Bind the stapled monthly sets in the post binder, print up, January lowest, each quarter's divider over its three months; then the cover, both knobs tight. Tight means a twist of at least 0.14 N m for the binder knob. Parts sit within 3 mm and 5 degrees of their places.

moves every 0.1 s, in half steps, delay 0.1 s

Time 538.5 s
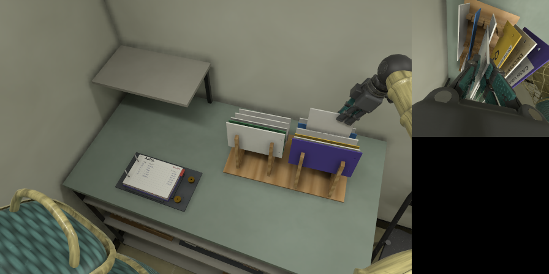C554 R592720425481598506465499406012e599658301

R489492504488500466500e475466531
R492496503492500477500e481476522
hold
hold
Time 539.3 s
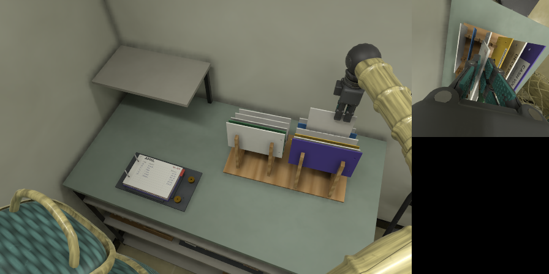C554 R590719425499600500465499406012e595652305

hold
R498498500500500500488
hold
hold
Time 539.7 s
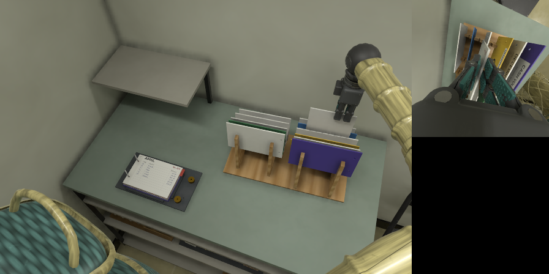C554 R590719425499600500465499406004e595652305

hold
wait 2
R498470500
R500438502
R501406506e485468505
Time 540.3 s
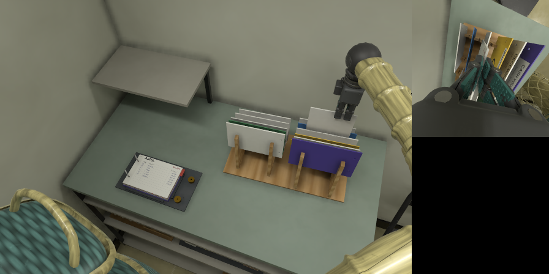C554 R590715425498600500465499406003e594649305

R500388510e479464510
R487388508505496503500e484464499
R472402501513490506500e497470480
R444442494525482514500e520494452
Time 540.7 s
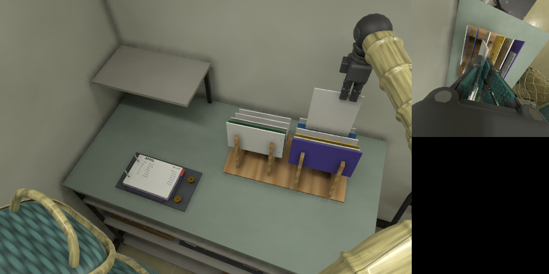C554 R589692427497600502468501405003e591642304

R421480490536474520500e541524434
R408504488539470524500e548544428
R405512488539470526500e545550433
R401516491539470526500e541556442
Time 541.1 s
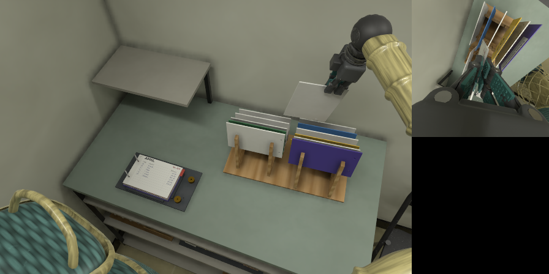C554 R572688425481595526485523404003e600649290

R397516490539468526500e538562449
R394518488539468526500e533566458
R394522488539468526500e528568465
R392528487539468526500e524572475
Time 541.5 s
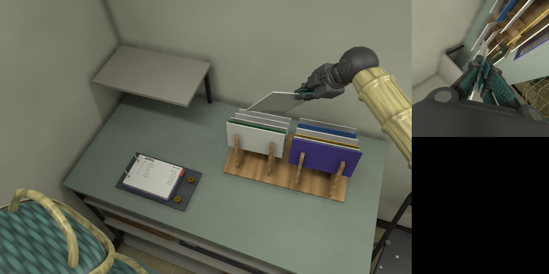C554 R550691423457579544500549413003e606662281

R388532485539468526500e522578484
R385542484539466526500
R385550482537466526500
R389558479534468522500
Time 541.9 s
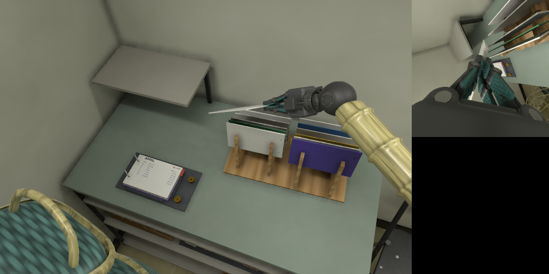C554 R522700419430552550509575434003e610678280

R395566478534472520500e503574516
R397572478532474519500e498554523
R399578479529474517500e494552534
R400582483527478516500e490558544
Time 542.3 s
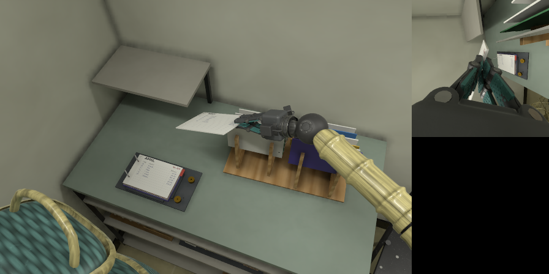C554 R500715415415530544509590456003e609691285

R400584485527480514500e485564551
R401586489524484510500e480562558
R401588493522488510500e474570561
R402584499522490508500e468592559
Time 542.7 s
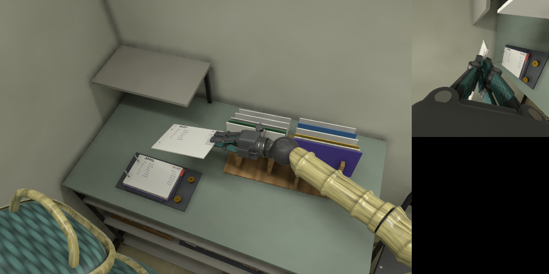C554 R482731413409516538506596473003e605705298

R403582503521494506500e459616554
R404582507519496507500e453626547
R406580510517498507500e446626542
R415578513515500505500
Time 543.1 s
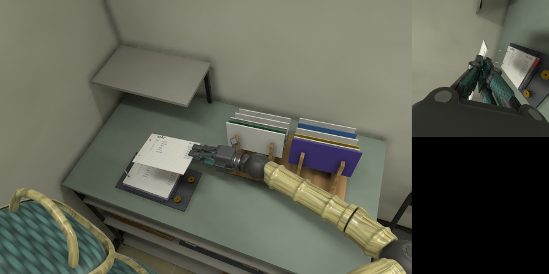C554 R461749415407505535501599488003e595730309

R425574511513502504500
R439568509509502505500
R451564509507502503500
R463560509507502503500
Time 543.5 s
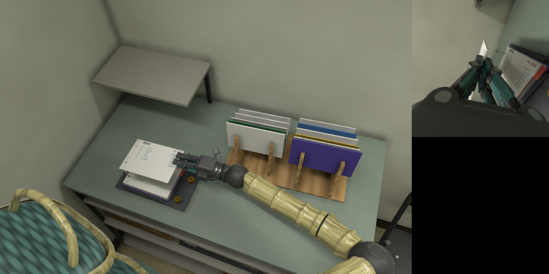C554 R446765418407499536498600497003e584750314

R472554505504502501500
R484546503
R492534501
R496520501
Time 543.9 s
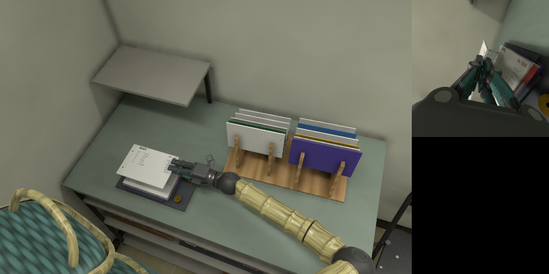C554 R440776419407498537498600500003e579759314

hold
hold
R500498500500500502500
hold
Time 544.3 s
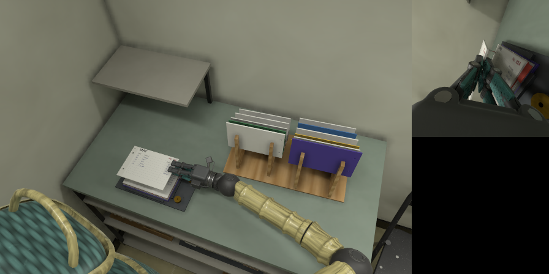C554 R440777419407498537498600500003e578760314

R500500500
hold
R502502498
R504504497
